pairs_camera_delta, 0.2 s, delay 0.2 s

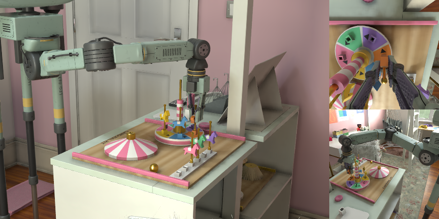R 112 23 1687, -1 96 28, 86 15 -49, 16. Base. Camera 1364, 1 -96 -28

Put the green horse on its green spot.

position x=+0 y=-16 z=-5 grip=+14 | base forward=+0 left=+0 turn_left=+0.0
